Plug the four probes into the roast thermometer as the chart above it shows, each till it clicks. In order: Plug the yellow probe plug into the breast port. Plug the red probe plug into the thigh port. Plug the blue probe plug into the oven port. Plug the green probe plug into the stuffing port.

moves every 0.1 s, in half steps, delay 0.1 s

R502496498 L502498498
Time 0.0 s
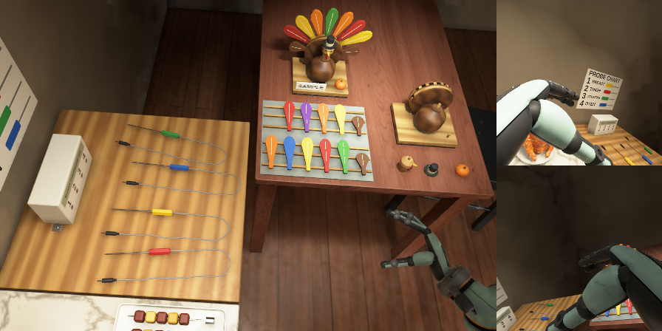C558 R580681325408526528522477595081t513490603i518589604m503590605e667725309 L482681240504533594594530486080t513510603i518411604m503411605e474696131

Rm500499500
R502498498i498500500m500484499
Ri496500500m500463488
Ri496500500m501453468
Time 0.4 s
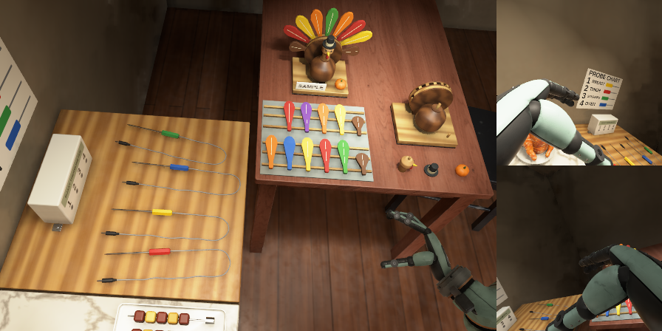C558 R580681325408526528522477595078t513490603i516589604m503572603e667725309 L482681240504533594595530486080t513510603i518411604m503411605e475695131

Ri497500500m502464463
Rm501483472
hold
Rm500498494
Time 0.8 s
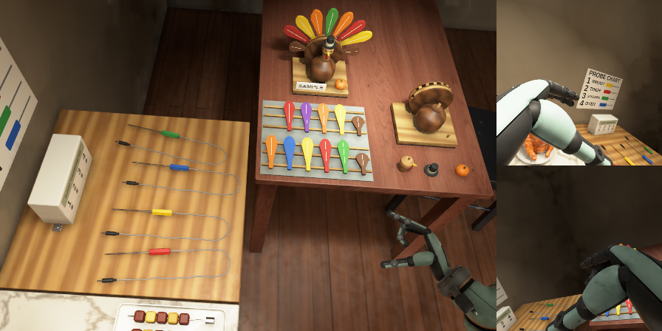C558 R580681325408526528522477595061t513489603i513589604m505537566e667725309 L482681240504533594595530486080t513510603i518411604m503411605e475695131

Rm500500496
hold
R500502498501498494500
R496512499504496485500
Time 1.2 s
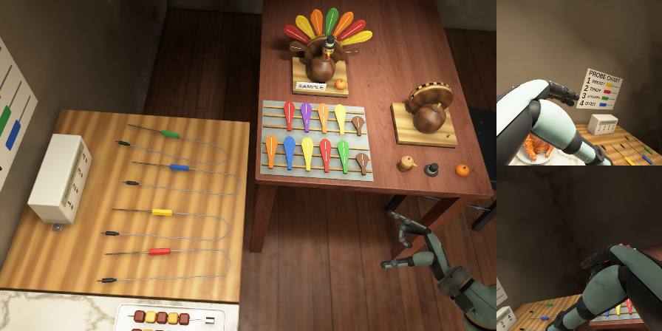C558 R580682325408528528521476595061t513489603i513589604m505537563e667725309 L482681240504533594595530486080t513510603i518411604m503411605e475695131

R492522499507492477500
R490532501510490468500
R490540501511486460500e509504495
R490548499514480454500e511502491
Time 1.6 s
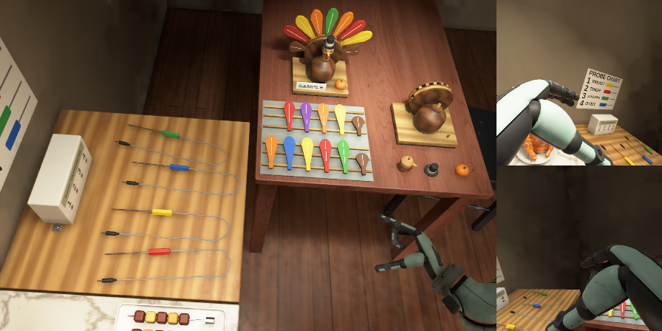C558 R577690326415547523507466594061t513489603i513589604m505537563e667727309 L482681240504533594595530486080t513510603i518411604m503411605e474696131

R490554497518476449500e507504493 L501496496
R492560497521470445500e509508493
R496566497525464442500e511506489
R499568494527458442500e513508488
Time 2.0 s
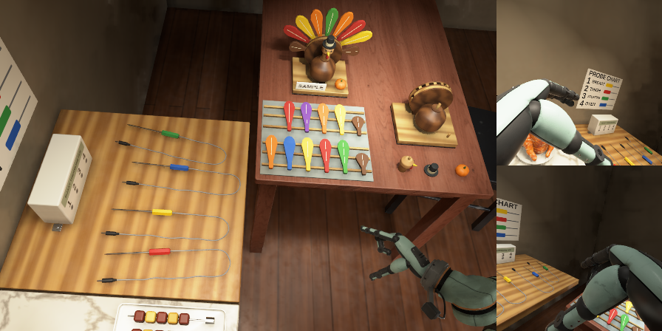C558 R576705325436575517471456585061t513489603i513589604m505537563e670728307 L482681240504533594594530486080t513510603i518411604m503411605e474695131

R501570494527452442500e511508491
R505568493529448444500e511508491
R507566493532444450500e513508488
R509562493535440455500e512504486
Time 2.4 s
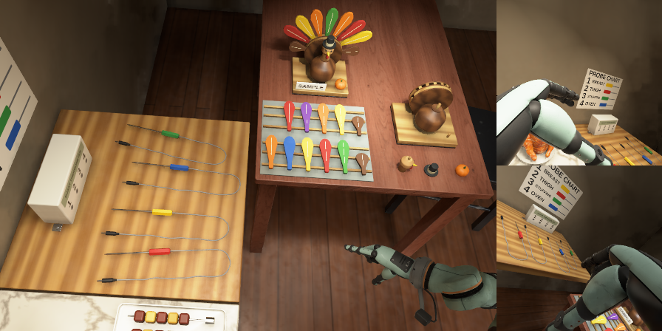C558 R577721324465592517425461554061t513489603i513589604m505537563e672731304 L482681240504533594594530486080t513510603i518411604m503411605e474696131

R511560493535438459500e514504486
R511554495536438465500e514500486
R510548497535440473500e512498486
R510544497534440480500e512502486
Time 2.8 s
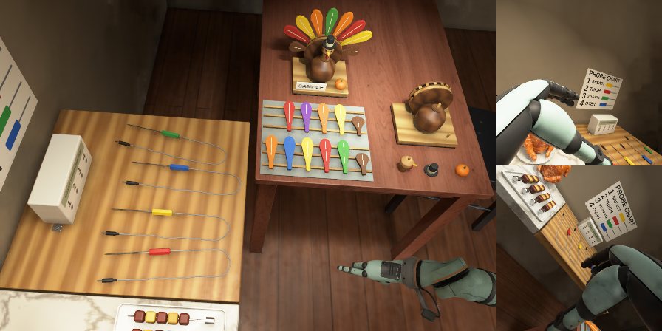C558 R580734324478593529403476505061t513489603i513589604m505537563e676732301 L482681240504533594595530486080t513510603i518411604m503411605e474696131

R510540497534442486500e514500484
R508534499533448490500e512496486
R506528501532454494500e511498489
R506524499530458496500e511500489
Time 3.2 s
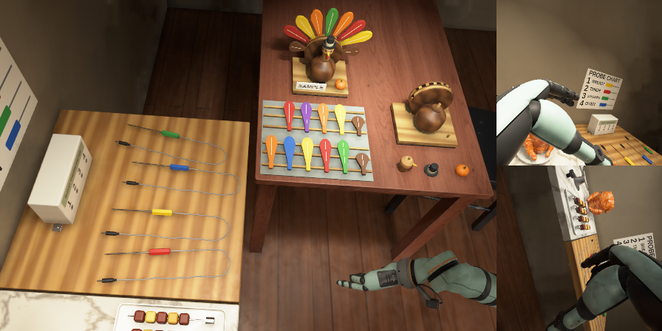C558 R581742324471586542408488462061t513489603i513589604m505537563e679733297 L482681240504533594594530486080t513510603i518411604m503411605e474696131

R504522500526462499500e507496491
R504516501524468501500e507494491
R504512501520474501500e507498493
R502508500516480502500e505500495
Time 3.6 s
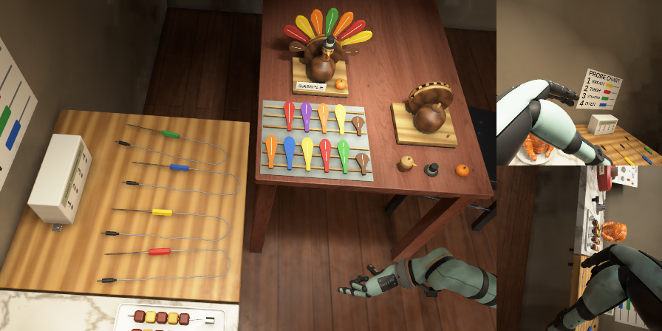C558 R582747325460578548421497439061t513489603i513589604m505537563e681733295 L482681240504533594594530486080t513510603i518411604m503411605e474696131

R502504500512486502500e503496496
R502502500508490501500
hold
hold
